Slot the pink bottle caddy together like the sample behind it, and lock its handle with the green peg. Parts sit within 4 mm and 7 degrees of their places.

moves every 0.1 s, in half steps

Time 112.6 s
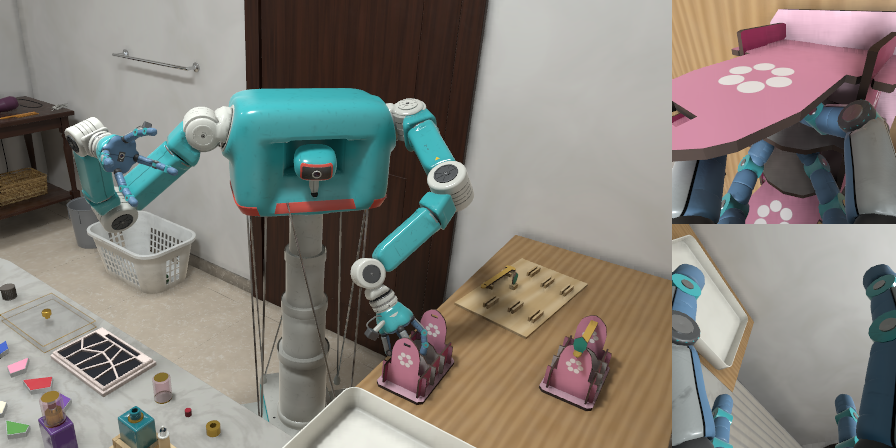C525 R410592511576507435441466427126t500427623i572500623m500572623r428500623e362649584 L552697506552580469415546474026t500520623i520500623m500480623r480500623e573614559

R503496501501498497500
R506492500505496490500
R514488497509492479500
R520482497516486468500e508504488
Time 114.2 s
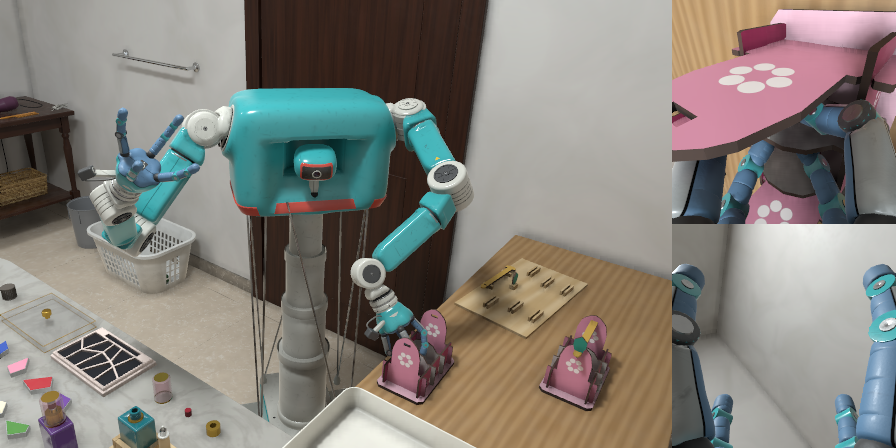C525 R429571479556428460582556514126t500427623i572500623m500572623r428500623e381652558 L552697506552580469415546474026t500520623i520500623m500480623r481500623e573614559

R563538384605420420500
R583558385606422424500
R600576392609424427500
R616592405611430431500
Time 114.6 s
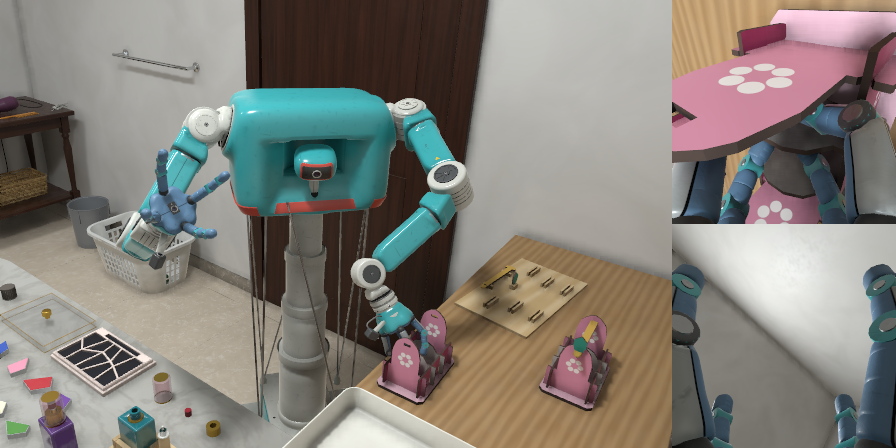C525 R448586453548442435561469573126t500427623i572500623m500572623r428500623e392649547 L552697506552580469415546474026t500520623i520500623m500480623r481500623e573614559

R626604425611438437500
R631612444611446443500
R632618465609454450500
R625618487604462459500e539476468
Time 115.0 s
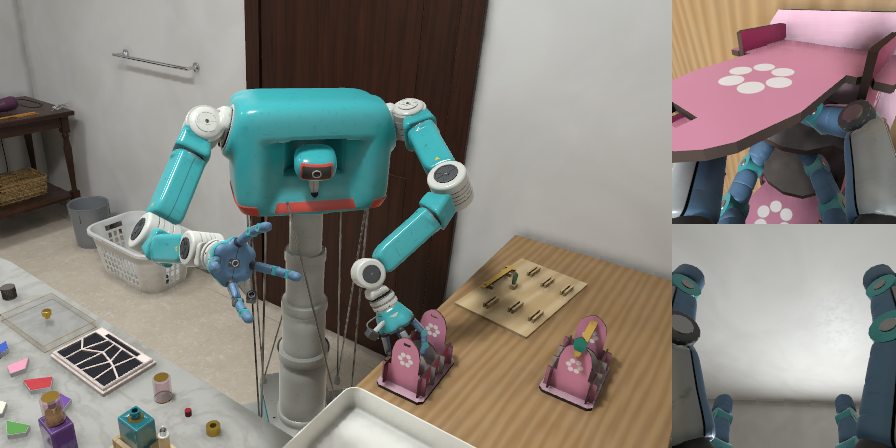C525 R478613441561482423510405530126t500427623i572500623m500572623r428500623e402645539 L552697506552580469415546474026t500520623i520500623m500480623r481500623e573614559

R615614504600472465500e536474470
R600606516594480471500e532474473
R585596528586486478500e531476475
R570586533578490486500e529476481
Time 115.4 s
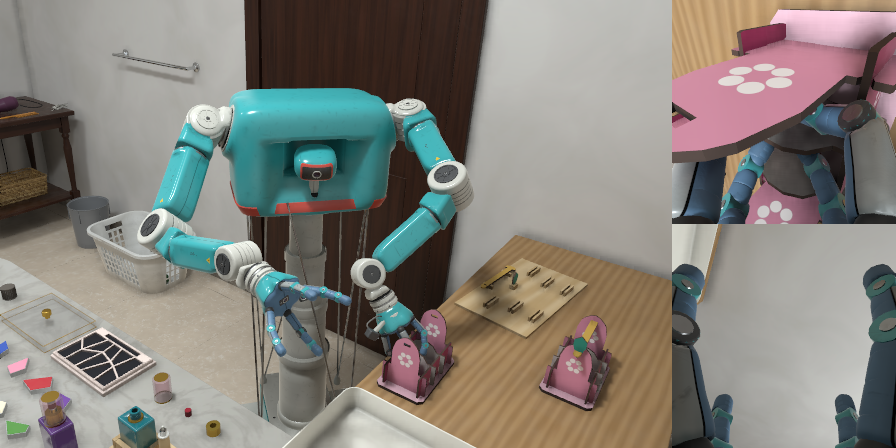C525 R499638445571520432491407463126t500427623i572500623m500572623r428500623e410640533 L552697506552580469415546474026t500520623i520500623m500480623r481500623e573614559

R556574535569494489500e526478484
R545560534557498493500e522482485
R533550530546500498500e517484487
R523536526536502499500e514488491
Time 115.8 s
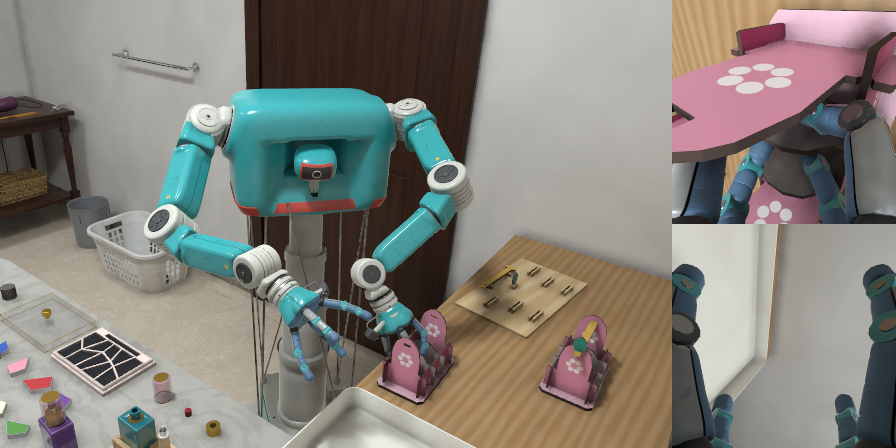C525 R508652452573542446487430429126t500427623i572500623m500572623r428500623e415636530 L552697506552580469415546474026t500520623i520500623m500480623r481500623e573614559

R513522518525502499500e511492494
R508512514515500501500e506496498
Re504496499
R501498502500500500500
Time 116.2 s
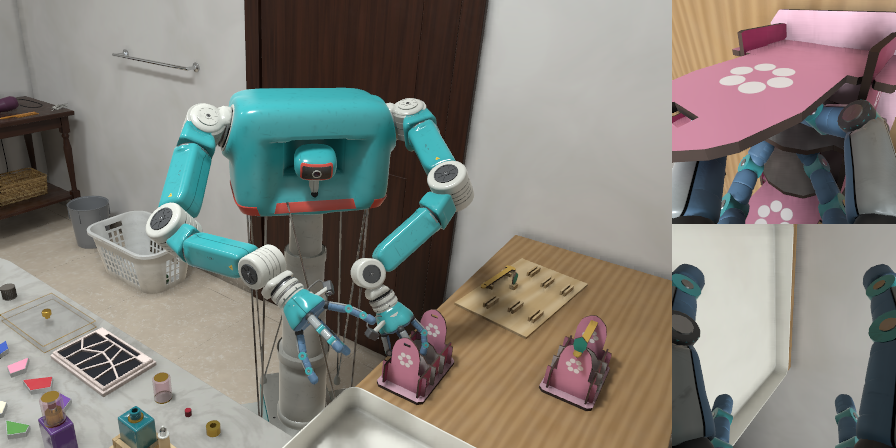C525 R509655455572547450487438423126t500427623i572500623m500572623r428500623e417635529 L552697506552580469415546474026t500520623i520500623m500480623r481500623e573614559

hold
hold
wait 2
R499494503
R498492505
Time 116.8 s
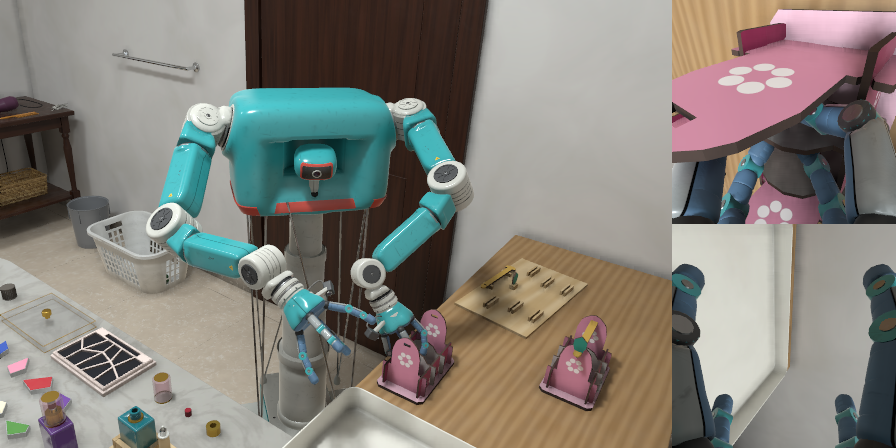C525 R509654455572547450487438423126t500427623i572500623m500572623r428500623e417635529 L552697506552580469415546474026t500520623i520500623m500480623r481500623e573614559

hold
hold
hold
L501484502t500506501i506500500m500494500r494500500
R501496502 L499466503t500512501i512500500m500488500r488500500
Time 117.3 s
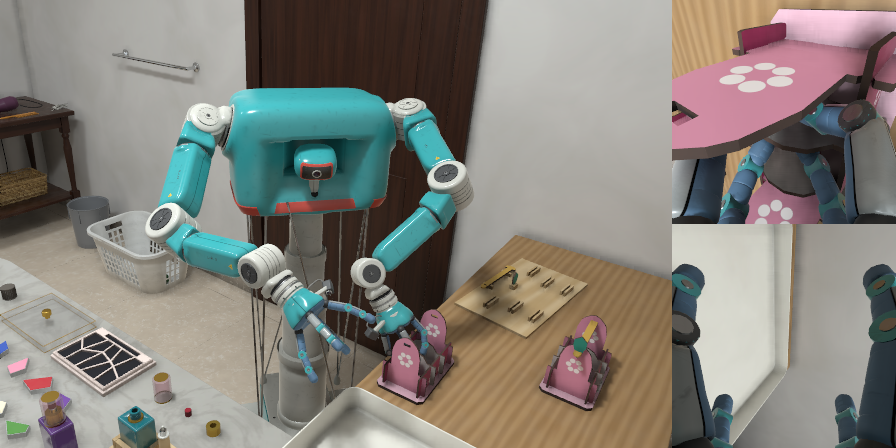C525 R509654455572547450487438423126t500427623i572500623m500572623r428500623e416635529 L552696506552580469415546474028t500521623i521500623m500479623r480500623e573613558

L499442503t500511500
L501422504
L507410508499494503500
L516406515500488504500
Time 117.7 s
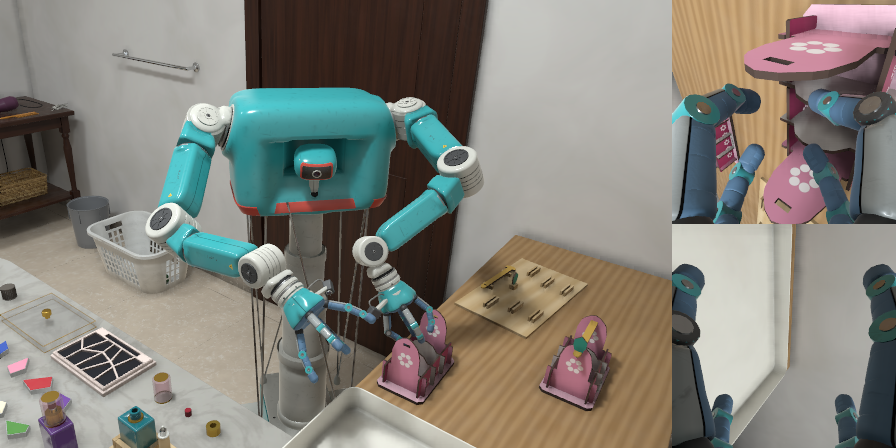C525 R509654455572547450487438423126t500427623i572500623m500572623r428500623e416635529 L553681506552580469415545473050t500532623i531500623m500469624r469500623e578603558

L531426527500480506500
L545452534499472509500
L553474540500466511500
L554488542500464513500
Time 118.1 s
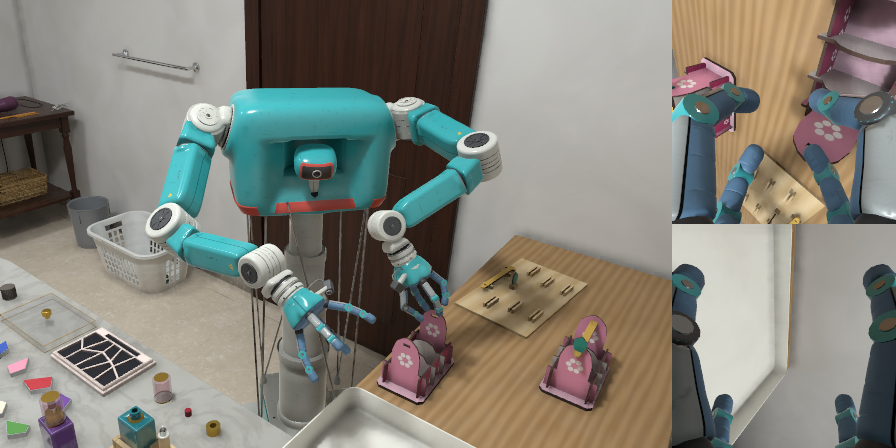C525 R509654455572547450487438423126t500427623i572500623m500572623r428500623e416635529 L562670513551583479419539456050t500532623i532500623m500468624r469500623e589595562

L552496542500466511500
L555498543500466511500
L555498543500466511500
L556498545500466511500
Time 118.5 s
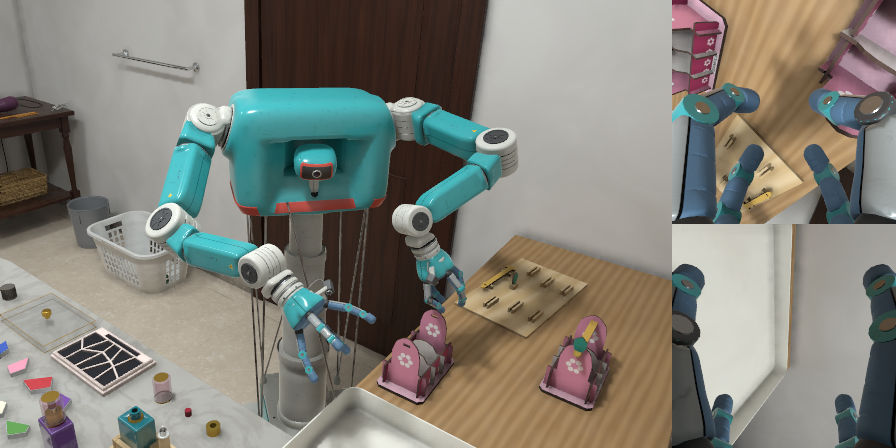C525 R509654455572547450487438423126t500427623i572500623m500572623r428500623e416635529 L574670523548588492430532436050t500532623i532500623m500468624r469500623e601595569

L556498547497464510500
L559496548497464510500
L560498552499466509500
L560498552496466508500
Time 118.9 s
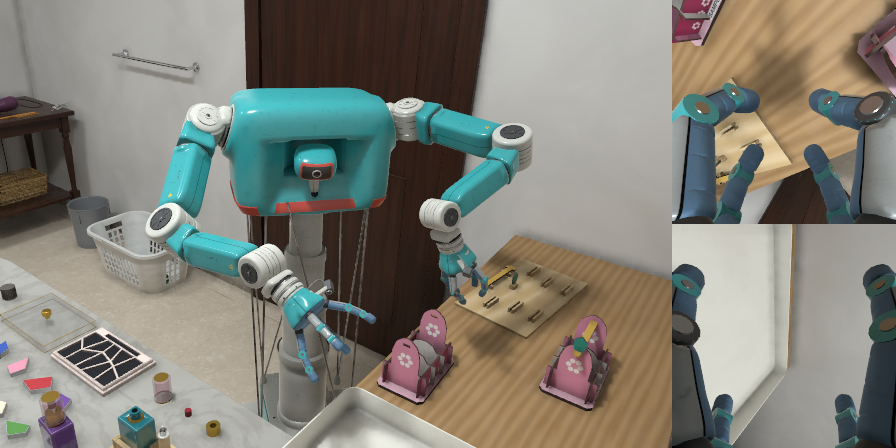C525 R509654455572547450487438423126t500427623i572500623m500572623r428500623e416635529 L587670533542591503447527419050t500532623i532500623m500468624r469500623e613594579

L561498554496464508500
L562498556496464508500
L560498558496466508500
Re500502500 L559498559496466508500e537482565
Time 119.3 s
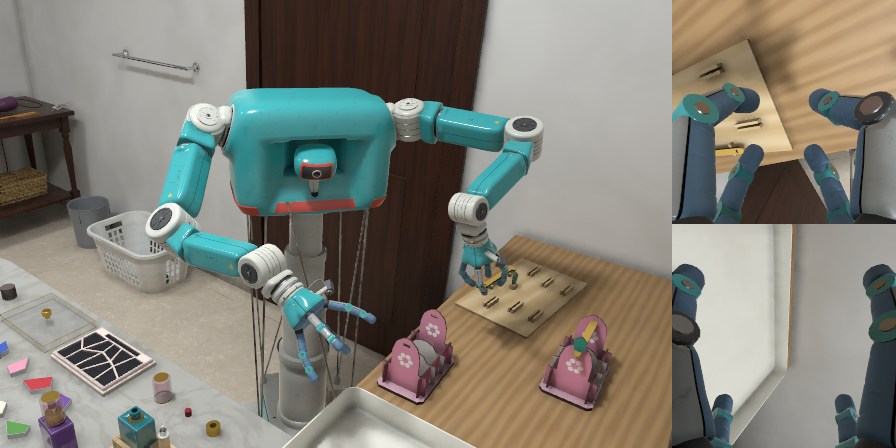C525 R509654455572547450487438423126t500427623i572500623m500572623r428500623e416635529 L600670545534593511469522407050t500532623i532500623m500468624r469500623e623592593

L557498560496464506500
Rt500504500i496500500m500496500r504500500 L557498562496464506500
R500498506t500512500i488500500m500488500r512500500 L554500565498466505500
R502502512t500512500 L554500565495466504500
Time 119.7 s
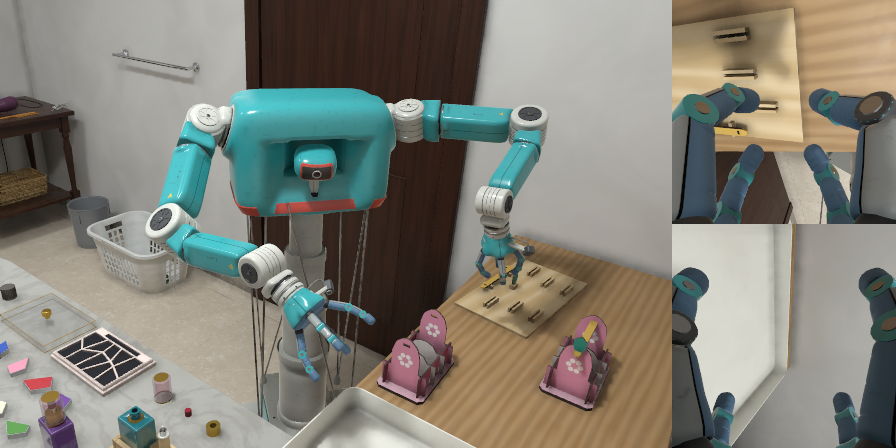C525 R510654455572547450487437423121t500433624i567500624m500567624r433500624e416635529 L613671559526595516494518402050t500532623i532500623m500468624r469500623e630588608

R505506519t500510499i490500499m500490499r510500499 L551500566495464504500
R508510527t500506499i490500499m500490499r510500499 L549500567496464506500
R509514535t500505500i489500500m500489500r511500500 L547500568495464504500
R511516541t500505500i488500500m500488500r512500500 L546500570495464504500
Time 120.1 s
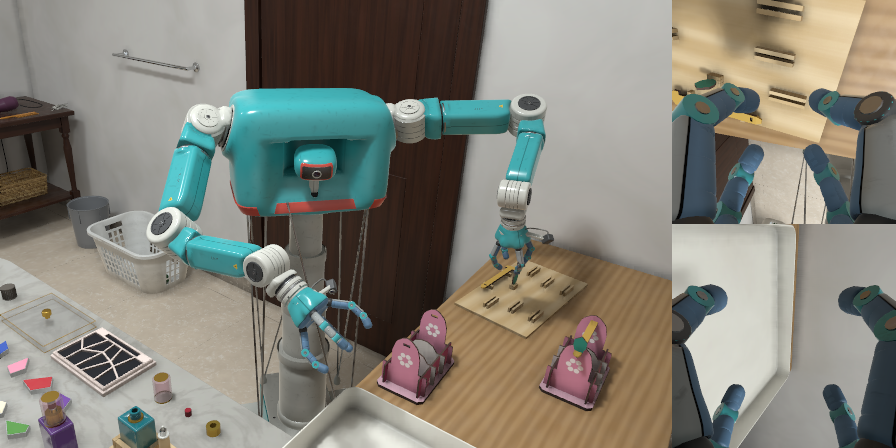C525 R511657460572547449487437423096t500444623i554500623m500554623r446500623e416639532 L623671573518597519521515403050t500532623i532500623m500468624r469500623e632584625

R514520548t500506500i487500500m500487500r513500500 L544502571495466504500
R516522554t500507500i488500500m500488500r512500500 L544502571494464502500
R517524556t500508500i488500500m500488500r512500500 L541504570494464502500
R517524556t500509500i488500500m500488500r512500500 L537504569494464502500
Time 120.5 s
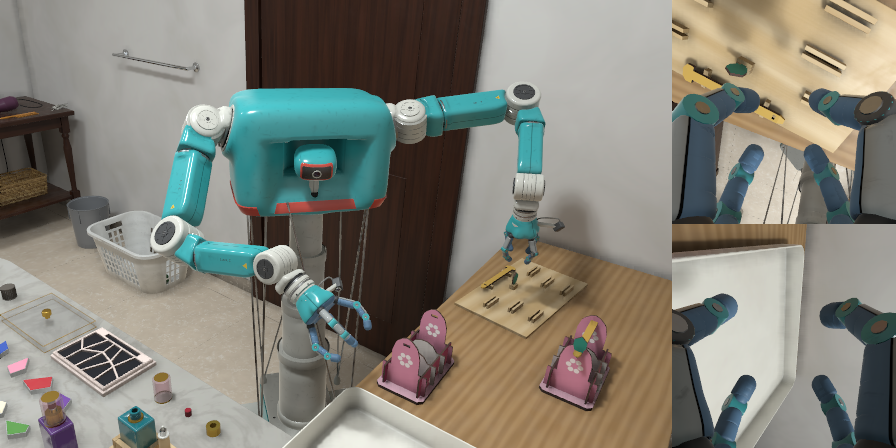C525 R515662471572547449487437423074t500452623i539500623m500539623r461500623e416647537 L633672589511598519546512412050t500532623i532500623m500468624r469500623e632579639

R517524556t500509500i488500500m500488500r512500500 L533506565494466502500
R517524556t500512500i488500500m500488500r512500500 L530510562494466502500
R519524555t500512500i488500500m500488500r512500500e505530530 L526512558494464500500
R516524554t500512500i495500500m500495500r505500500e505528530 L523512555494464500500
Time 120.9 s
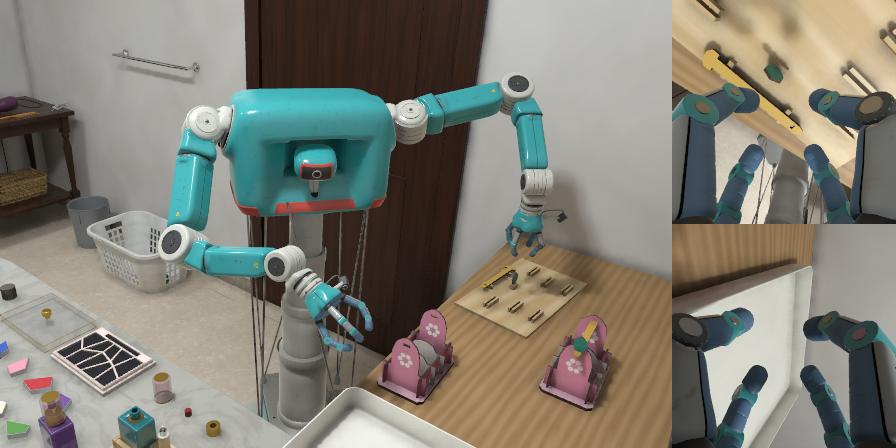C525 R518668483572547449487437423047t500465623i526500623m500526623r474500623e417654544 L639675602505599516568509427050t500532623i532500623m500468624r469500623e629575649

R517524556t500512500i494500500m500494500r506500500e507530536 L518514553494464500500
R517524556t500509500i498500500m500498500r502500500 L517516551492464501500
R517526556t500507497i485500494m500485494r515500494 L517518551492466501500
R519526555t500503500i498500500m500498500r502500500 L515518550494466500500
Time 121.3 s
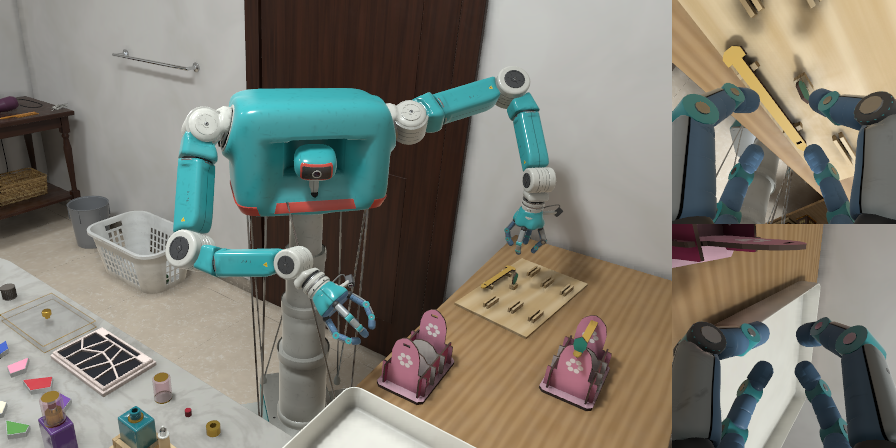C525 R522674495572547449487437423028t500478622i519500622m500519622r481500622e419661553 L643679614501599512585506448050t500532623i532500623m500468624r469500623e627572654

R520526552t500507498i490500496m500490496r510500496 L511520545493464498500
R520526548t500517492i480500488m500480488r520500488 L511520545493464498500
R524524536t500501500i500500501m500500501r500500501 L509520546494464500500
R528524524t500494503i511500505m500511505r489500505 L508524544494464500500
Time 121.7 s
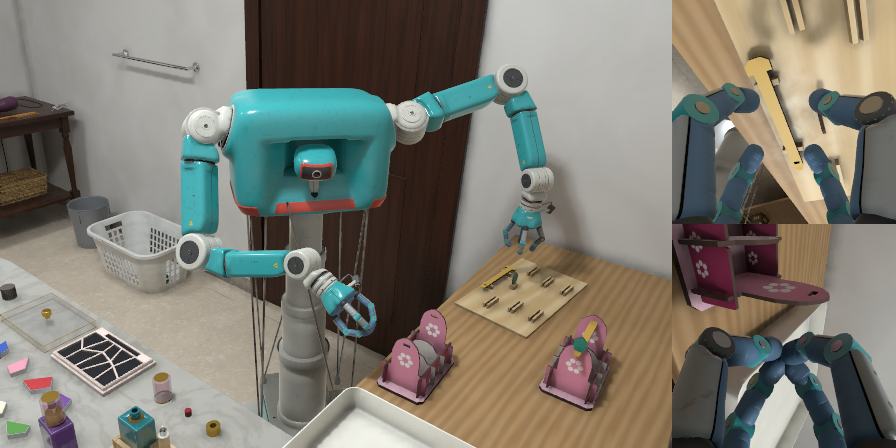C525 R527680505572547449487437423006t500489618i507500617m500508618r493500617e423666561 L646683623499600507596503472050t500532623i532500623m500468624r469500623e626571657

R528522511 L507534542493466498500
R525520499 L507542540493468498500
R523516493t500499501 L506548532496474500500
R521512492 L504552522496482500500
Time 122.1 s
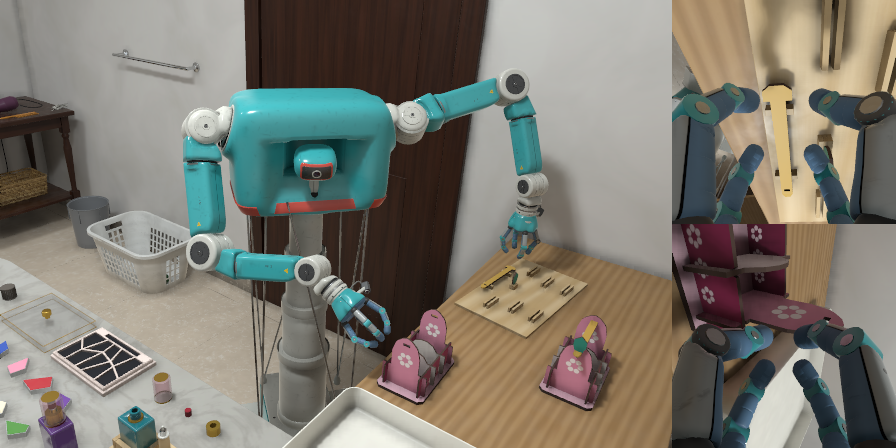C525 R533685506572547449487437423026t500480623i519500623m500519623r481500623e429666563 L647692632498600502600502496050t500532623i532500623m500468624r469500623e627574655

R514508492 L500544513
R508504493 L500530504500498500500
R503500497 L500514500
L500502500
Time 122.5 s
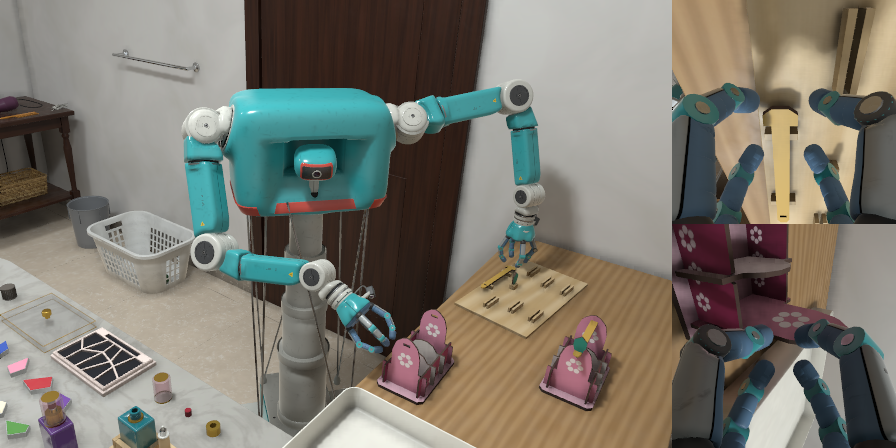C525 R535687504572547449487437423026t500480623i519500623m500519623r481500623e431665562 L647700633498600500600502500050t500532623i532500623m500468624r469500623e630579652

hold
hold
R507500495
R513504489 L498498501
R520508486500498500500 L499506503500498500500
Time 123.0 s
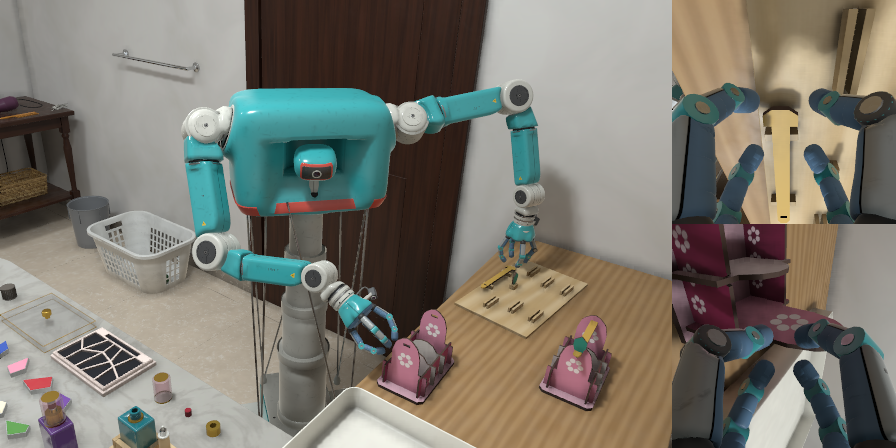C525 R536687503572547449487437423026t500480623i519500623m500519623r481500623e433664561 L647700633498600501600502500050t500532623i532500623m500468624r469500623e630579652

R524510485 L498514505
R526512484501498502500 L498520505501500497500
R522512485 L498524505501500497500
R519510489 L497522503
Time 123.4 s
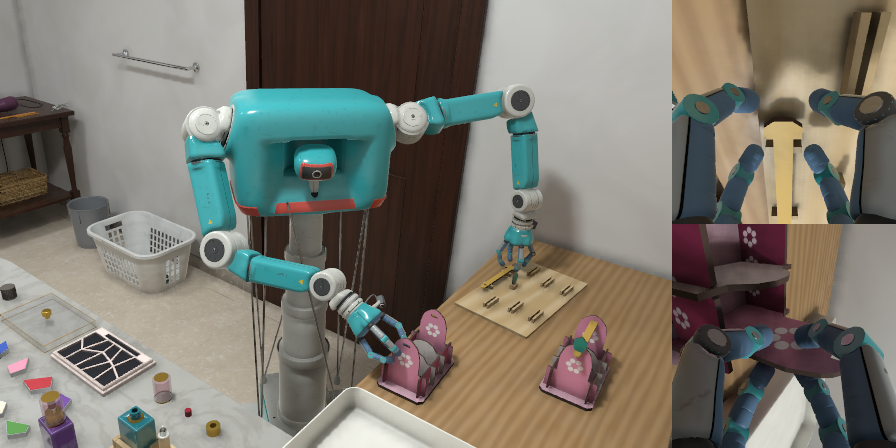C525 R542690499573548451488438423026t500480623i519500623m500519623r481500623e438661558 L647705634499600501600501500050t500532623i532500623m500468624r469500623e631582650

R514506491 L498516501
L500508500
R502498499
hold
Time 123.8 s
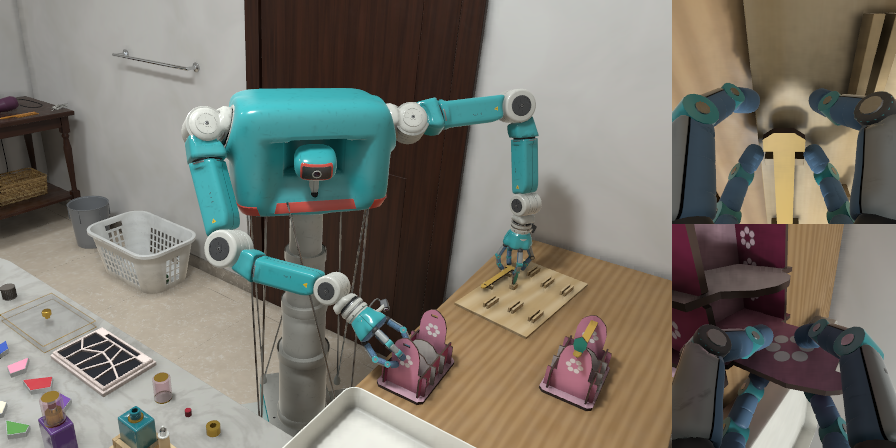C525 R544692498573548450488438423026t500480623i519500623m500519623r481500623e441660557 L647707634499600501600501500050t500532623i532500623m500468624r469500623e631584649

Rt500504500i496500500m500496500r504500500 Lt500496500i495500500m500505500r504500500
Rt500505500i495500500m500495500r505500500 Lt500495500i494500500m500506500r505500500
Rt500505500i495500500m500495500r505500500 Lt500495500i494500500m500506500r505500500
Rt500505500i495500500m500495500r505500500 Lt500495500i494500500m500506500r505500500
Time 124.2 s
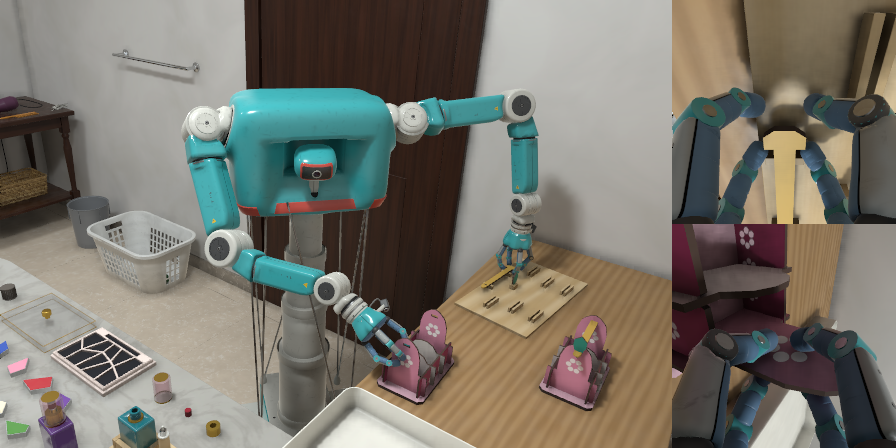C525 R544692498573548450488438423016t500485623i515500623m500515623r485500623e441660557 L647707634499600501600501500040t500527623i526500624m500474624r473500623e631584649

Rt500505500i495500500m500495500r505500500 Lt500495500i494500500m500506500r505500500
Rt500505500i495500500m500494500r505500500 Lt500495500i494500500m500506500r505500500
Rt500505500i494500500m500494500r506500500 Lt500495500i494500500m500506500r505500500
Rt500502500i494500500m500499500r506500500 Lt500495500i494500500m500506500r506500500
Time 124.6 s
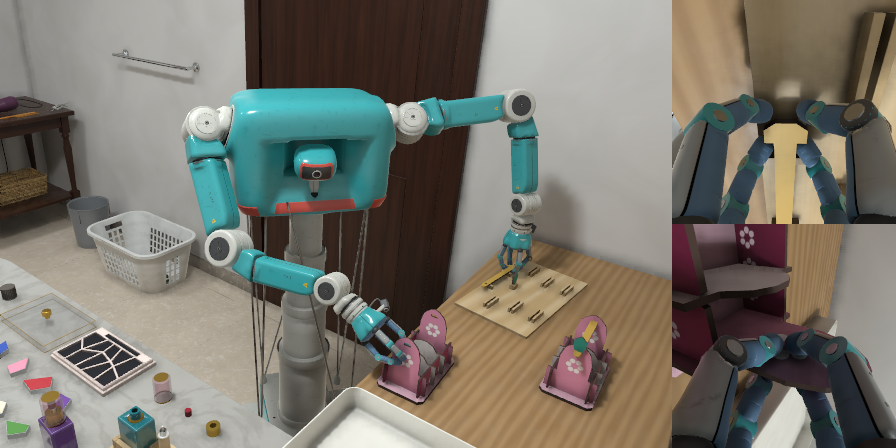C525 R544692498573548450488438423008t500490624i510500624m500511625r489500624e441660557 L647707634499600501600501500027t500521623i519500624m500480624r479500623e631584649

Rt500506497i491500495m500490495r510500495 Lt500495500i494500499m500506499r506500499
Rt500519487i474500480m500472480r527500480 Lt500495500i494500499m500502499r501500499
Rt500529476i463500462m500461462r538500461 Lt500499500i497500499m500504499r503500499
Rt500530473i461500457m500460457r539500456 Lt500487493i480500488m500522488r521500489
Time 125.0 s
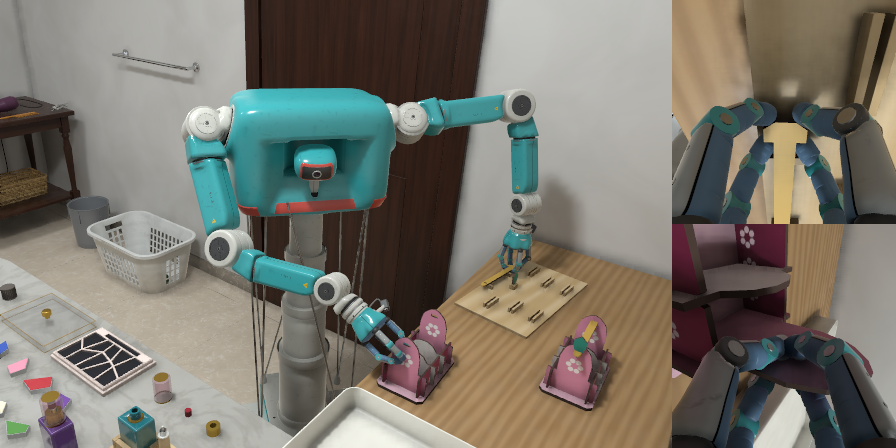C525 R544692498573548450488438423002t500493622i508500623m500508623r492500623e441660557 L647707634499600501600501500022t500518624i516500624m500482624r480500623e631584649

Rr539500457 Lt500476483i465500473m500537472r536500474
Rt500528475 Lt500469475i458500460m500543459r543500461
Lt500471477i460500462m500542460r541500463
Lt500472478
Lm500541461r540500464
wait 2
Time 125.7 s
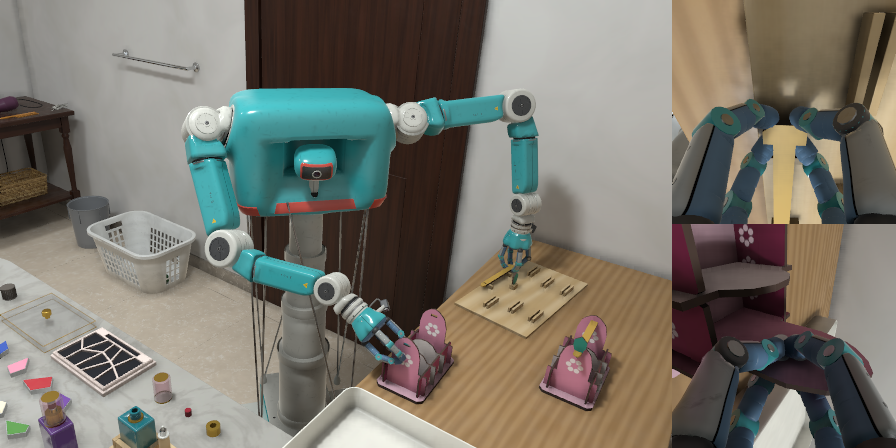C525 R544692498573548450488438423002t500493622i508500623m500508623r492500623e441660557 L647707634499600501600501500017t500515621i514500622m500484623r483500622e631584649

R499498503 L493492492500498500500
R499502503 L484486480500496500500
L472476466500494500500
L460468451500494500500
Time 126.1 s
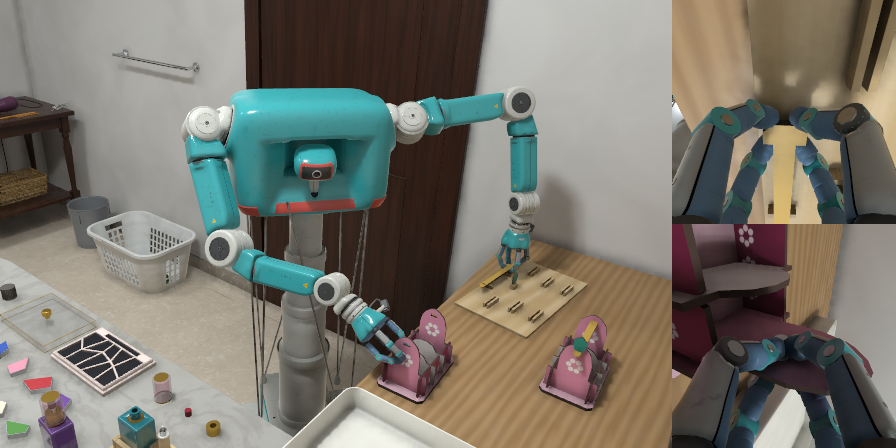C525 R544692498573547450488437423002t500493622i508500623m500508623r492500623e441660558 L643704630499600501600501503017t500515621i514500622m500484623r483500622e631582649

L451460437501492502500
L444456431501490502500
L441456428501490502500
L440458426501490502500
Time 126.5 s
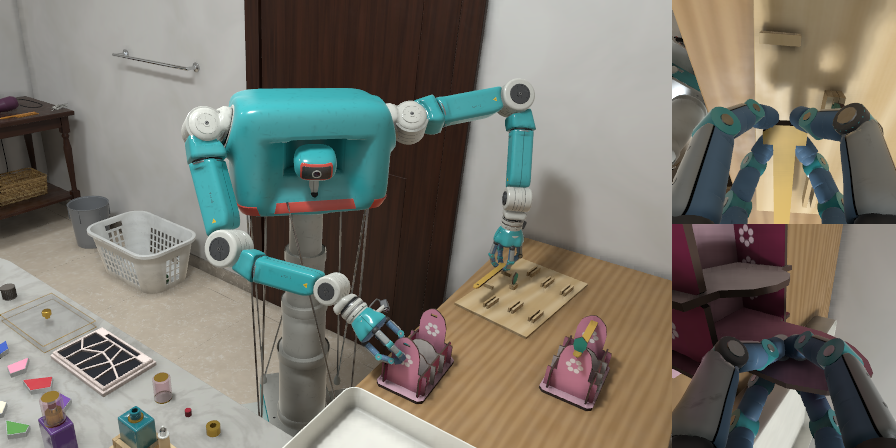C525 R544692498573547450488437423002t500493622i508500623m500508623r492500623e441660558 L632696615498600502600502510017t500515621i514500622m500484623r483500622e630579650

L440460424500490500500
L440464424500490500500e506504466
L443470428501492502500e509508460
L449472432499494503500e507512461
